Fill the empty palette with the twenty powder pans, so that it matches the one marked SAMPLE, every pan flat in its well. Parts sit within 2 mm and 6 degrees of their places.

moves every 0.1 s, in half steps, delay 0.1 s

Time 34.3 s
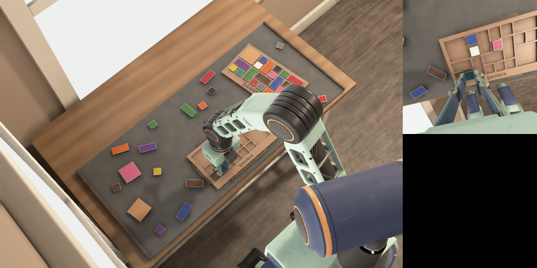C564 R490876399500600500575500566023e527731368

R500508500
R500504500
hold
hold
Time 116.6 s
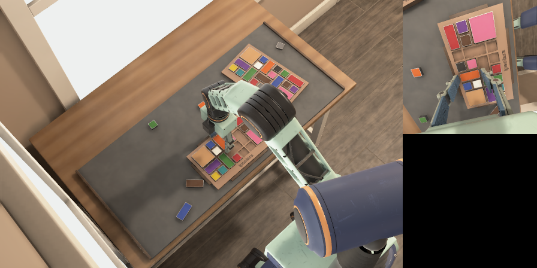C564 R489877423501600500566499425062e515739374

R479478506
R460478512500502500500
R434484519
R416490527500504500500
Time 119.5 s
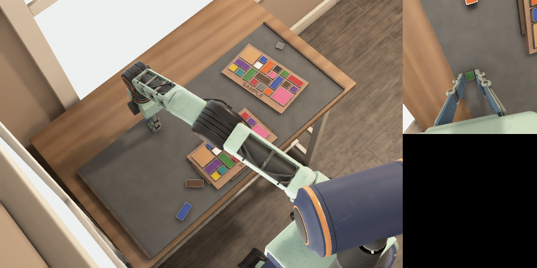C564 R433879441501600500560500420027e488772383

hold
hold
R500500500500500500494
hold
hold
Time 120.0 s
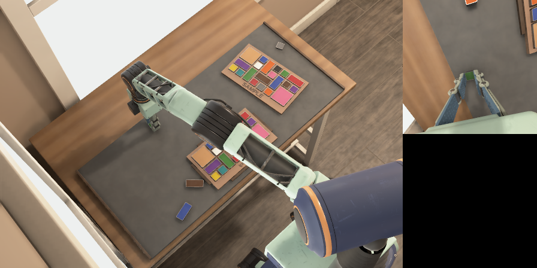C564 R433879441501600500560500420023e488772383

R500490500
R504478499
R524466497500498500500
R548462496
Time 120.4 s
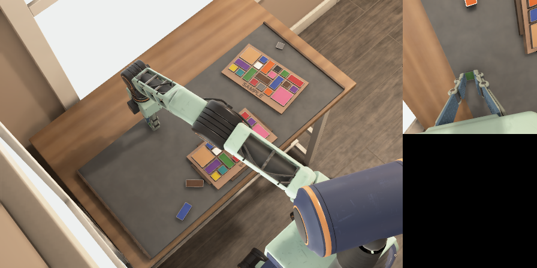C564 R434877441500600500560500420023e489770383

R576472495500498500500
R596486493500496500500
R606494491e544440483
R611498492500496498500
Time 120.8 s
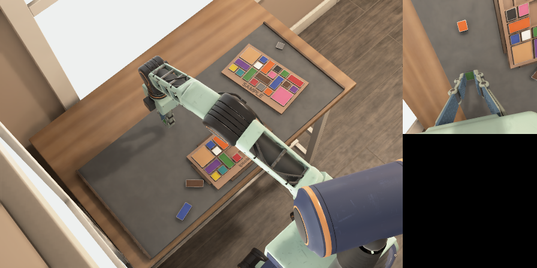C564 R449871440499600501562501422023e497757379

R611500492
R613502492500496498500
R613504492
R609506493500496498500
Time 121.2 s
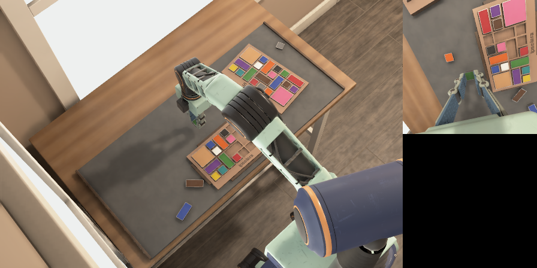C564 R473871438499600501564501423023e508745377

R595512493
R578516495500498498500
R550516496
R522512498
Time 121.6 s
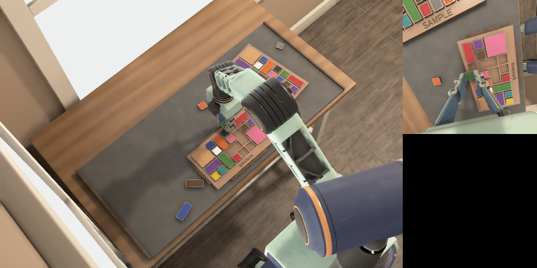C564 R495873436500600501566501425023e518739378

hold
R500502500
hold
hold
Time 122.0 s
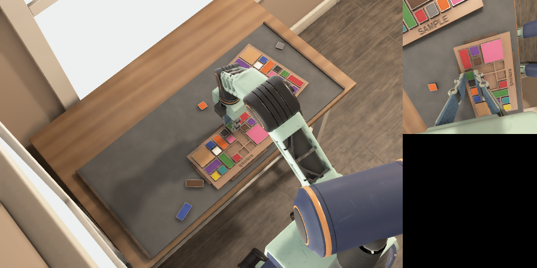C564 R498875435500600501566500425023e518739379

R500508500
R500514502
R500514502
R500508502
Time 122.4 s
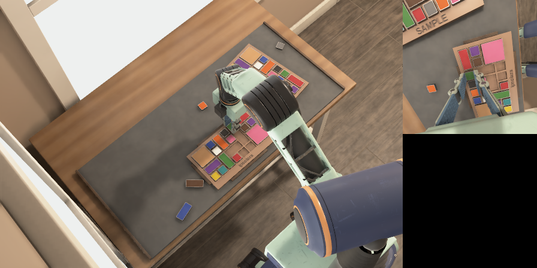C564 R498877436501600500566500425023e517740380

R500504500
hold
hold
hold
R500500500500498500510
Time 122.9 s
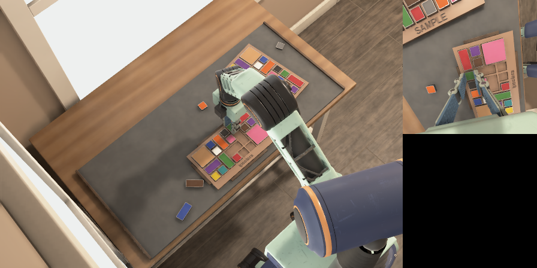C564 R498877436500600501566500425023e517741380

R500500500500498500509
hold
hold
hold
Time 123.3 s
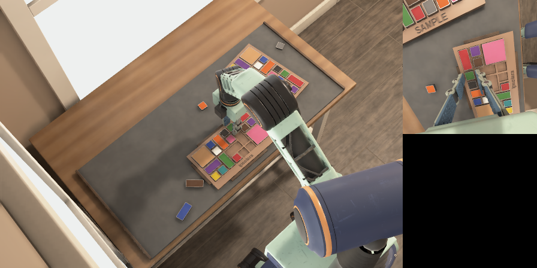C564 R498877436500600501566500425033e517741380

hold
R500492500
R498486502
R486478513500502500500
R473476526500504500500
R455482540500504500500
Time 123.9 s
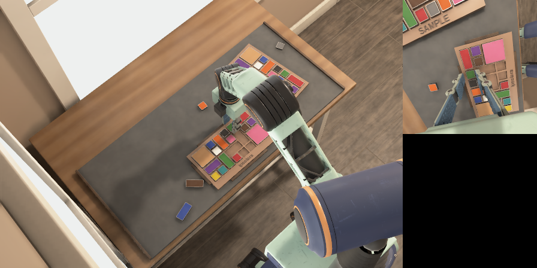C564 R497875437500600501566500425033e517740379

R443490550500506500500
R436498556498506500500
R434502558500506500500
R443508552500506500500
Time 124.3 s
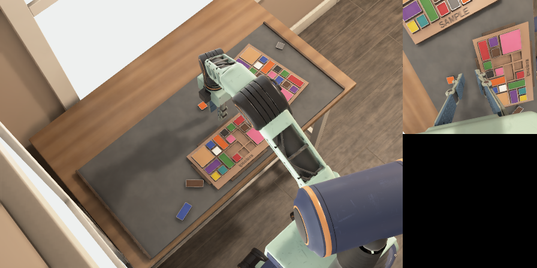C564 R485872447501600500563500422033e511746384

R453510542
R471510528502502502500
R488506513502502502500
R496502503
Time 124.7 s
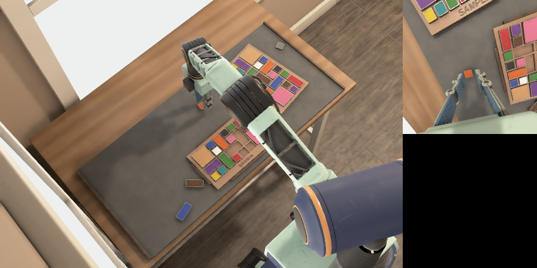C564 R475874456501600500561499420033e505755389

hold
hold
hold
R500512500
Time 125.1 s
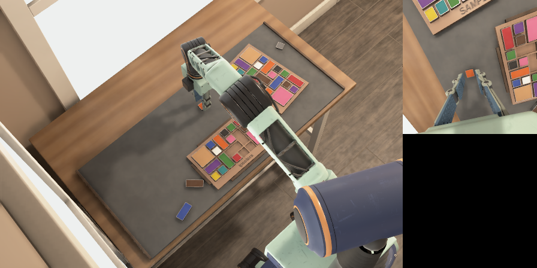C564 R474874457501600500560500420033e505756389

R500524500
R500524500
R500516500
hold
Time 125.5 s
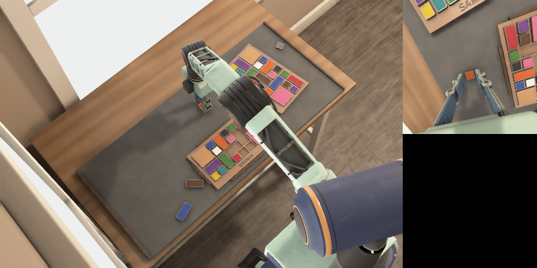C564 R474878457501600500560500420033e504757391

hold
hold
R500500500500500500487
hold
hold
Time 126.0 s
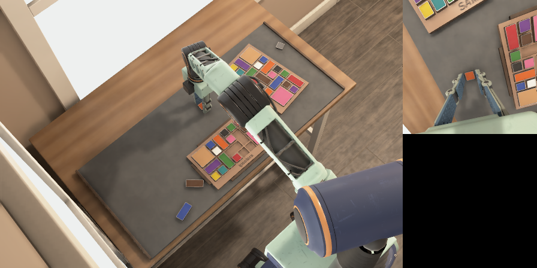C564 R474879457500600500560500420032e504758391

hold
hold
hold
R500490500500500500494
R504478497
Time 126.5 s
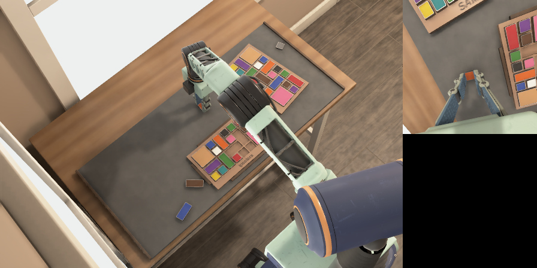C564 R474879457500600500560500420024e504758391

R513466485
R527464472
R546472456500498500500
R560486443498496498500
